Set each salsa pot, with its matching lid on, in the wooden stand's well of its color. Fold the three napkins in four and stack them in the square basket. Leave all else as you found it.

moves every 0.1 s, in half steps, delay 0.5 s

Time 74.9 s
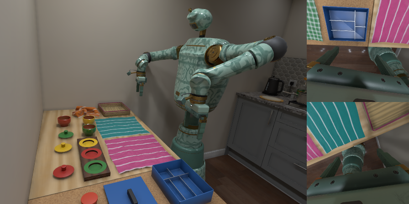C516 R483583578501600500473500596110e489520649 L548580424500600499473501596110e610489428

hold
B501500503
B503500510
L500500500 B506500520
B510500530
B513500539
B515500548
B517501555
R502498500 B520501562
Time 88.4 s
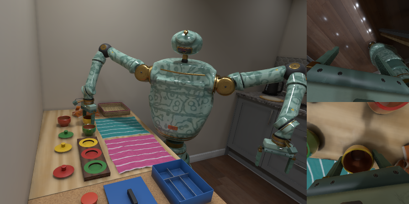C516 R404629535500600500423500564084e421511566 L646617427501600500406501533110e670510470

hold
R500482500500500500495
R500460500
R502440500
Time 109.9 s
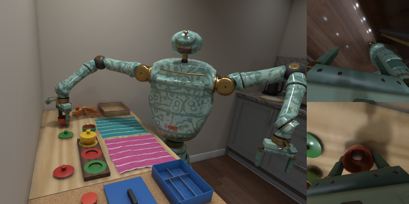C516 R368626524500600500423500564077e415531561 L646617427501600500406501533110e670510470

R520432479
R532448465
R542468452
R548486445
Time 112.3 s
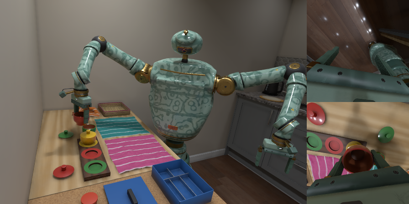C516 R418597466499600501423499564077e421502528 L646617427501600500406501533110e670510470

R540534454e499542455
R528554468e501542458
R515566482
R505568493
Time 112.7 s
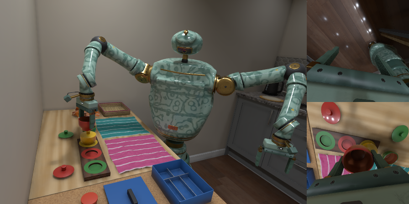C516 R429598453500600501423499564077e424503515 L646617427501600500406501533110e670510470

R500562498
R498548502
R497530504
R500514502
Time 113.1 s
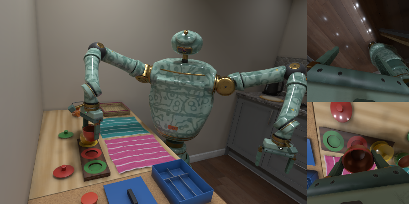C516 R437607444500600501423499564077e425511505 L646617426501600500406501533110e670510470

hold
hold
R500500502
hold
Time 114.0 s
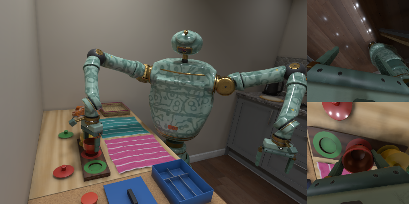C516 R437621444500600500423500564077e425519498 L646617426501600500406501533110e670510470

R502506502
R500506500
R500506500
R500506500
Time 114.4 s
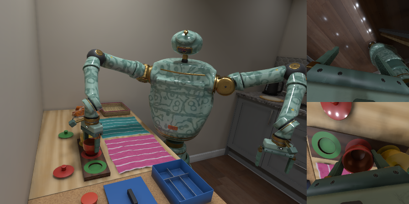C516 R437622444500600500423500564077e425520498 L646617426501600500406501533110e670510470

R500506502
R500508502
R500508500
R500506500
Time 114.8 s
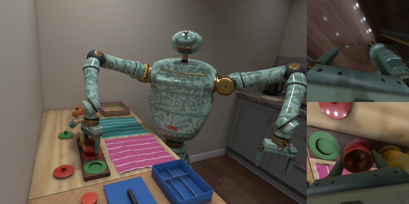C516 R437624444499600500423499564077e425521498 L646617426501600500406501533110e670510470

R500506500
R502508502
R500498502
hold
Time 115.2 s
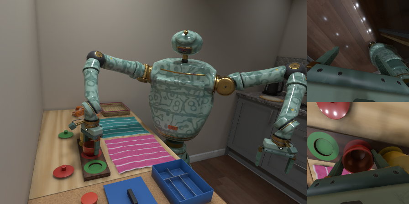C516 R437625445500600500423500564077e425522497 L646617426501600500406501533110e670510470

R500498500
hold
hold
hold
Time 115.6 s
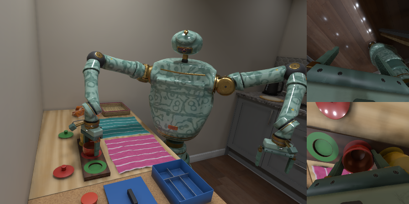C516 R437626444499600500423499564077e426522496 L646617427501600500406501533110e670510470

R500500500500500500515
hold
hold
hold
hold
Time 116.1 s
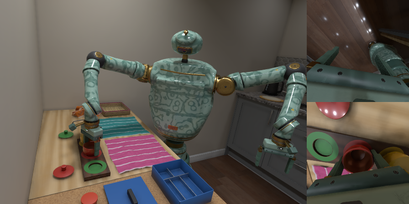C516 R437626444500600500423500564077e425522497 L646617427501600500406501533110e670510470

hold
R500482502
R500464502500500500503
R502446500
R502434500
R500434500
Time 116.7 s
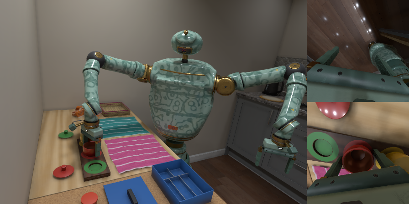C516 R437626444500600500423500564092e425522497 L646617427501600500406501533110e670510470

R500442502
R500454502
R500470502
R500486500
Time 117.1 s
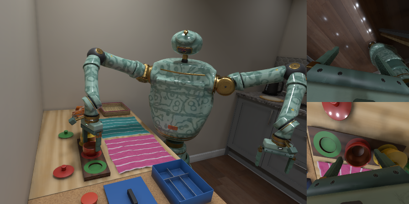C516 R437617444499600500423500564095e425518499 L646617427501600500406501533110e670510470

hold
hold
hold
hold
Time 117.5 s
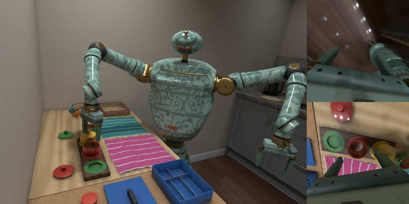C516 R437607444500600500423500564095e425511503 L646617427501600500406501533110e670510470

R497498504
R487492508500502502500
R473486514499504506500
R460480524501506508500
R448472532500508510500
R439468540500510512500e495472544
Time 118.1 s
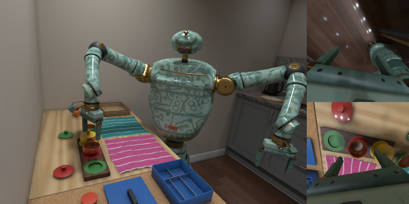C516 R437605444500600500423500564095e425510504 L646617427501600500406501533110e670510470

R431464549500512512500e498468550
R427462559502514512500e496470558
R427462571502516511500e495474566
R432464580500518510500e496478574
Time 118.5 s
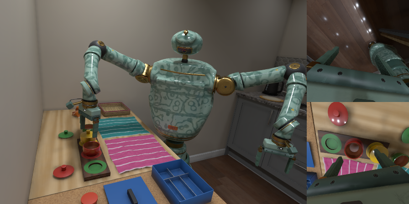C516 R431602447496600500425497566095e424508508 L646617426501600500406501533110e670510470

R437470587501518508500e497484581
R446478590501518504500
R456486592502518502500
R467496590502514500500
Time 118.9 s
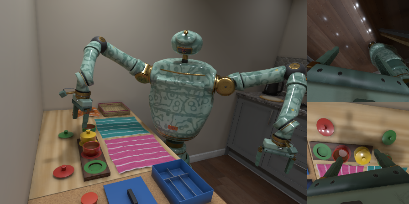C516 R417595458487599501432491573095e423502519 L646617427501600500406501533110e670510470

R480508584503510496500e497520577
R493520578501508494500e498530575
R505528566501506492500e497540566
R517534554502502490500e494546558
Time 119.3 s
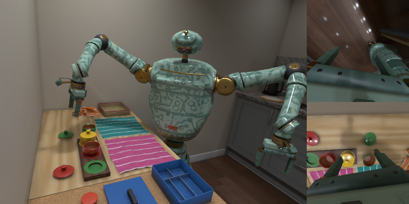C516 R403588476483598502443488581095e422499538 L646617427501600500406501533110e670510470

R526536539500498488500e494548548
R534538528498494488500e494554537
R540538517498492488500e494554534
R541536507498490489500e494550523
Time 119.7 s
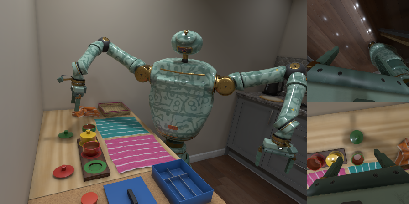C516 R399590494485599504449489586095e422503555 L646617427501600500406501533110e670510470

R537532498499486492500e492546511
R527530494499478494500e491544505
R521526493498474498500e493540503
R515522492500476500500e492532497
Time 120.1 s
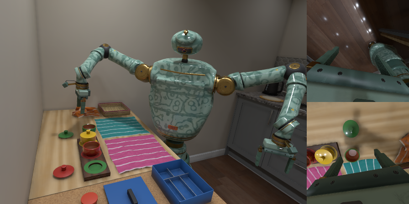C516 R404598503494600503448495585095e421514567 L646617427501600500406501533110e670510470

R512518492500478500500e493526493
R510512491500482500500e495520495
R507510493500488500500e496514497
R505506497498492500500e499508496
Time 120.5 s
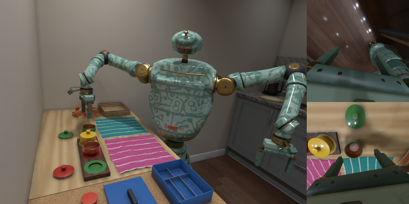C516 R412605503500600501438500578095e419524570 L646617427501600500406501533110e670510470

hold
hold
hold
hold
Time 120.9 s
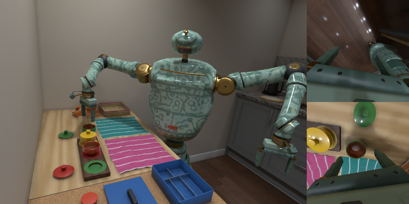C516 R415609501500600501426500567095e418530569 L646617427501600500406501533110e670510470

R502510500500500502503
R502522500500500502505
R502534498
R502542498
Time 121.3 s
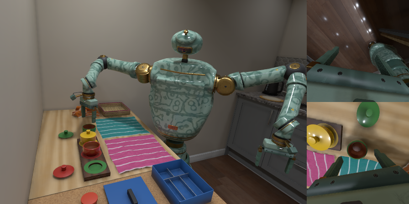C516 R415610500500600500423501564095e418531569 L646617427501600500406501533110e670510470

R502546500
R502544500
R502540500500500500500
R500538500
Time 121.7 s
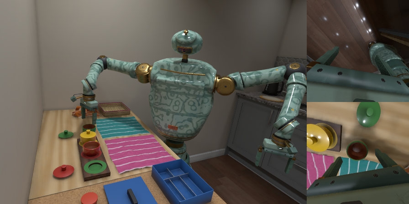C516 R415613500500600500423500564100e417532568 L646617427501600500406501533110e670510470

R500530500
R500518500
R500508502
hold
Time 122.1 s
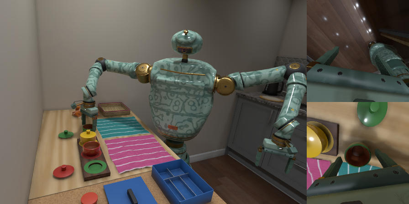C516 R416623500500600500423500564100e416535565 L646617427501600500406501533110e670510470

hold
hold
R500498500500500500495
hold
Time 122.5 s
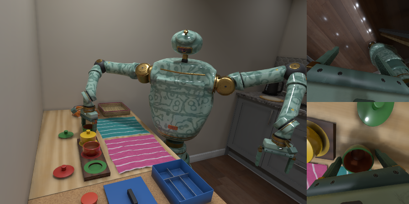C516 R416629500500600500423500564100e415538563 L646617427501600500406501533110e670510470

R500500500
R500500500500500500495
hold
R500500500500500500495
hold
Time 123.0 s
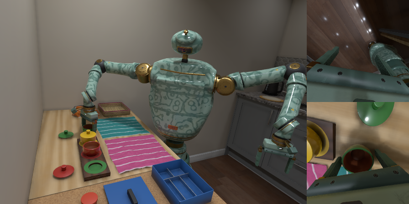C516 R416629500500600500423500564095e415538563 L646617427501600500406501533110e670510470

R500498502500500500495
hold
R502500500500500500495
hold
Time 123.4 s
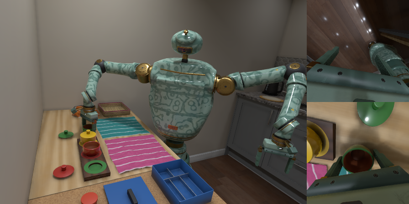C516 R416629500500600500423500564085e415538563 L646617427501600500406501533110e670510470

R500500500500500500495
R500500500
hold
hold
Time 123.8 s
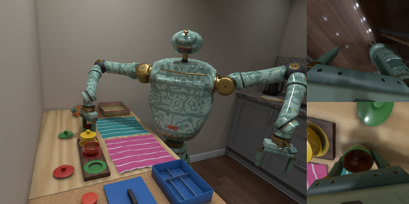C516 R416629500500600500423500564080e415538563 L646617427501600500406501533110e670510470

hold
R500482500
R500460500
R500438502
R502426500
R502420498
R503422494
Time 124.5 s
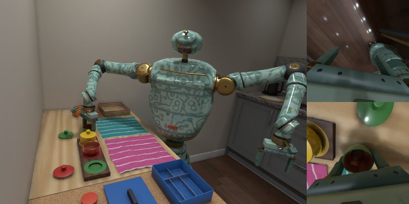C516 R416629500500600500423500564076e415538563 L646617427501600500406501533110e670510470

R508430479
R517442460
R524464441
R528484430
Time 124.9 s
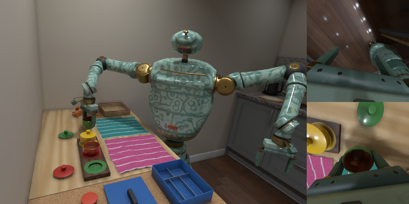C516 R416615500499600500423500564076e416533567 L646617427501600500406501533110e670510470

R530496428
R530498428
R531498426
R531500426e495538420
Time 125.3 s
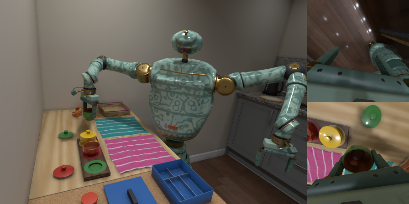C516 R419601494500600500423500564076e416532566 L646617427501600500406501533110e670510470

R530500428e501530421
R531498426498500500500
R532498428
R532498428
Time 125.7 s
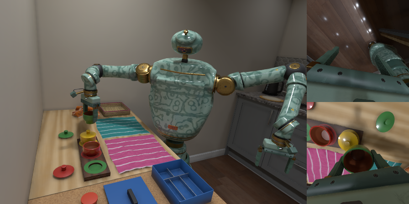C516 R425600478500600501423499564076e412544551 L646617427501600500406501533110e670510470

R530500428
R530500428
R530498428
R530498430
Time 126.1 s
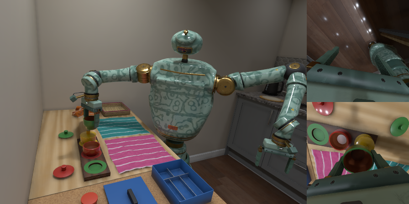C516 R431600462500600500423500564076e412553533 L646617427501600500406501533110e670510470

R530498428
R530500428
R530508430
R527520436
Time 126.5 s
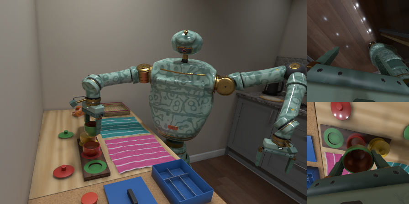C516 R438600446500600500423500564076e416556516 L646617426501600500406501533110e670510470

R520542451
R513562468
R505570485e523546494
R501566496
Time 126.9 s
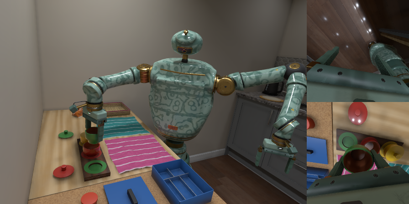C516 R445600430500600501423500564076e424557500 L646617426501600500406501533110e670510470

R498552502
R497532504
R499516504
hold
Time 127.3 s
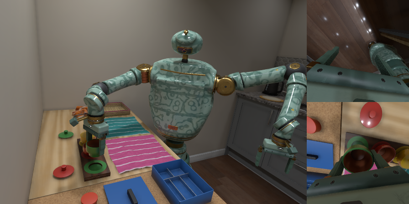C516 R449611420500600501423500564076e432562490 L646617426501600500406501533110e670510470

hold
hold
hold
hold
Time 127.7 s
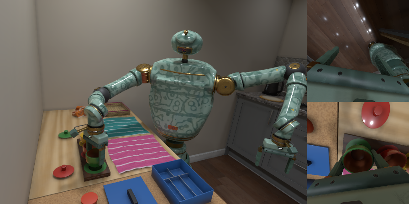C516 R449621420500600500423500564076e435568491 L646617426501600500406501533110e670510470

R500502502
R500506502
R500508502
R500506502
R500506502
R500506502
R500508502
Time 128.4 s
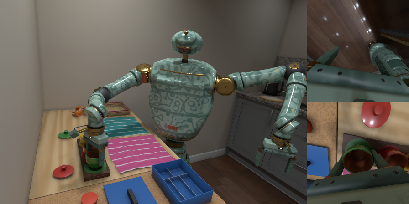C516 R449621420500600500423500564076e435569491 L646617426501600500406501533110e670510470

R502508500
R502506500
R500506500
R500508502
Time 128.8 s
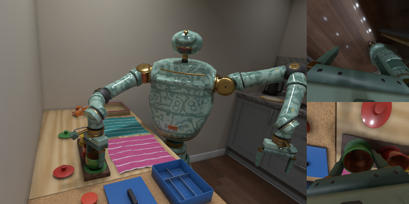C516 R449623420500600500423500564076e435570491 L646617426501600500406501533110e670510470

R500508502
R500508502
R500498500
hold
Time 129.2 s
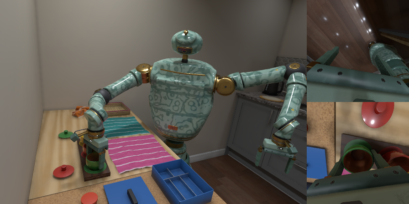C516 R449625420500600500423500564076e435571491 L646617426501600500406501533110e670510470

hold
hold
hold
hold
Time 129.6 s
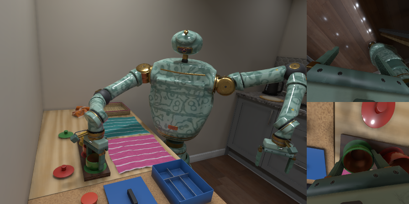C516 R449626420500600500423500564076e436571491 L646617427501600500406501533110e670510470

R500500502500500500516
hold
hold
hold
hold
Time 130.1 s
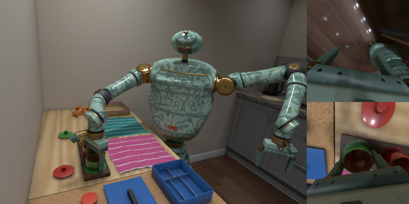C516 R449626420500600500423500564076e436571491 L646617426501600500406501533110e670510470

hold
R500480500
R500460500
R496442499
R488434498500500500495
R464442494495498503500
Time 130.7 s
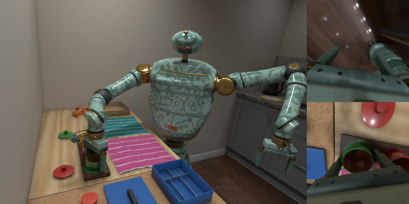C516 R449626420500600500423500564092e436571492 L646617426501600500406501533110e670510470

R442460492488494508495
R429480490486490510500
R423494489486490512495
R423504487484490513500
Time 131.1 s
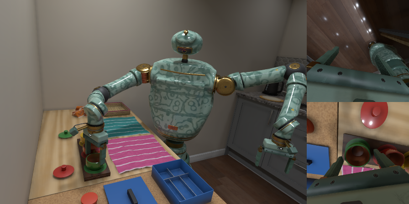C516 R448617420500600500423500564090e434568491 L646617427501600500406501533110e670510470

R427510486482490513495
R443526487488492508500
R461542489495498503495
R477540490
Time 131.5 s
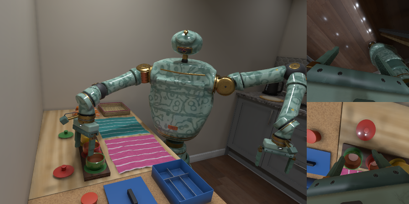C516 R435610418494599492420501560077e430563493 L646617427501600500406501533110e670510470

R491530492500500500495
R498514498
R500504500500500502495
hold
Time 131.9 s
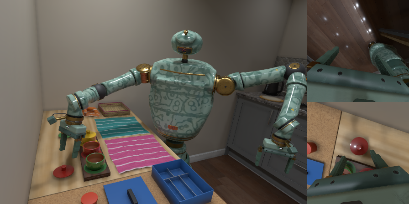C516 R422613415488598482416500555072e428566497 L646617427501600500406501533110e670510470

R502500500500500500495
hold
R500498502498500500495
hold
